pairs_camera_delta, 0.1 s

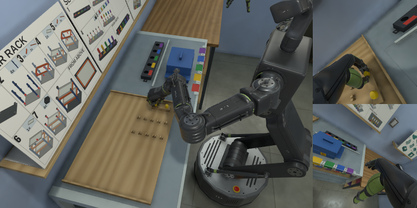R 461 -543 1292, 0 66 75, -88 -36 32, 96, tips 15 -12 123, 21 106 124, 4 106 125, -13 107 122, -28 104 102. L -1 -4 1220, 1 66 75, 97 17 -16, 9, tips 15 -35 123, 23 -60 125, 6 -59 125, -10 -41 62, -21 -40 56. Base. Camera 1778, 0 -66 -75

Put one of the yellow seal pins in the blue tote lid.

R: rotation rx=+0.1 ry=+0.0 rz=+0.0 | L: position x=+0 y=+0 z=+0 grip=-9 thumb thumb_x=+2 thumb_y=-17 thumb_z=-6 index index_x=-2 index_y=+12 index_z=-5 middle middle_x=+0 middle_y=+10 middle_z=-4 ring ring_x=+0 ring_y=+0 ring_z=-2 little little_x=+0 little_y=+0 little_z=-2 | base forward=+0 left=+0 turn_left=+0.0
